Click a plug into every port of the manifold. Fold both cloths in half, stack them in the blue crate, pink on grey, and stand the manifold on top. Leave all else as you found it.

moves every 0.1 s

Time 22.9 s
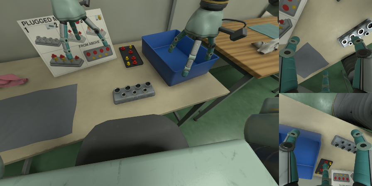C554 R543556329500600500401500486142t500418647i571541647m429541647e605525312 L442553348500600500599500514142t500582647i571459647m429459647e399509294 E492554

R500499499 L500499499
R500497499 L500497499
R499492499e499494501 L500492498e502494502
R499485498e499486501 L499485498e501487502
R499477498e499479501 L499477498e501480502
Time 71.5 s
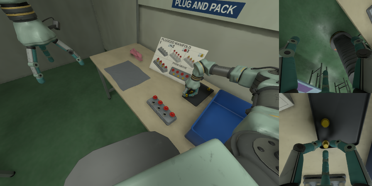C548 R589643374500600500501500400024t500480646i517510647m482510647e616560312 L420555333500600500594500534142t500582647i571459647m429459647e388511271 E480548

R500506499t500502499i496497498m504498498
Rt500507497i491494495m509495495
Rt500501500i499499499m501499499
R499498498t500505499i494496498m506496498
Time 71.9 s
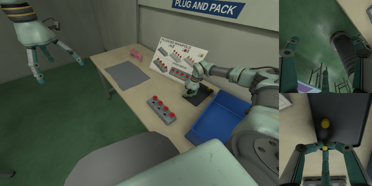C548 R590644374500600500501500400013t500484646i512507645m488507645e616560312 L420555333500600500594500534142t500582647i571459647m429459647e387511271 E480548

Rt500508497i489494495m510494496
R500496498t500511494i485492491m514492492
R500486499i487492492
R499472499t500510495
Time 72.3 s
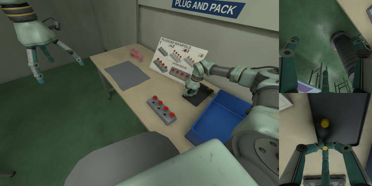C548 R590642374500600500501500400009t500486645i510506645m489506645e616560312 L420555333500600500594500534142t500582647i571459647m429459647e387511271 E480548

R495458498
R489452495i487492492
R475458490
R462469486
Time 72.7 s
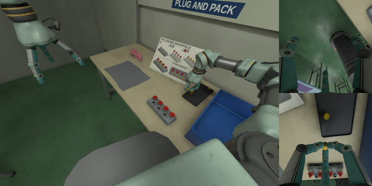C548 R586627372500600501501501400009t500486645i510506645m489506645e618555310 L420555333500600500594500534142t500582647i571459647m429459647e387511271 E480548

R451483483
R447492482
R445498481
R446499481
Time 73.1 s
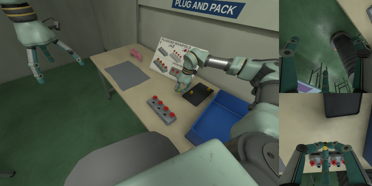C548 R564624365500600500501500400009t500486645i510506645m489506645e614554314 L420555333500600500594500534142t500582647i571459647m429459647e388511271 E480548

R445499481
R445498481e474500524
R445498480
R446498481
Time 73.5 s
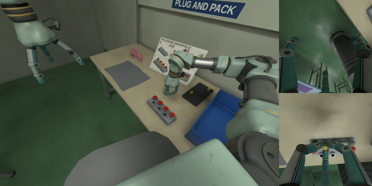C548 R544624359501600500501500400009t500486645i510506645m489506645e606555323 L420555333500600500594500534142t500582647i571459647m429459647e388511271 E480548

R447499481
R450499482
R458499485
R468498488
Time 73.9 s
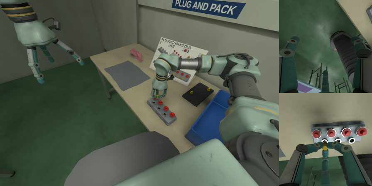C548 R526624353501600500501500400009t500486645i510506645m489506645e594556331 L420555333500600500594500534142t500582647i571459647m429459647e388511271 E480548

R481498492
Rm514494493
hold
hold
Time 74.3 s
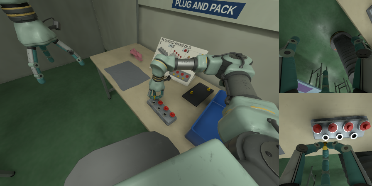C548 R523624351500600500501500400009t500486645i510506645m489506645e591557333 L420555333500600500594500534142t500582647i571459647m429459647e388511271 E480548

hold
hold
hold
R500509499
R501519499
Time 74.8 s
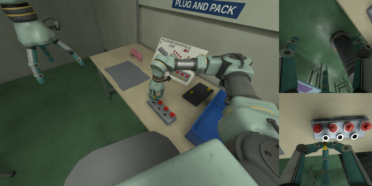C548 R523626352500600500501500400009t500486645i510506645m490506645e591557333 L420555333500600500594500534142t500582647i571459647m429459647e388511271 E480548

R501524499
R501521499
R500518498
R500515498
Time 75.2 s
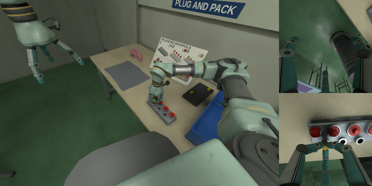C548 R523634351500600500501500400009t500486645i510506645m490506645e590562332 L420555333500600500594500534142t500582647i571459647m429459647e388511271 E480548

R500514499
R500513500
R500515501
R500519501m512492493
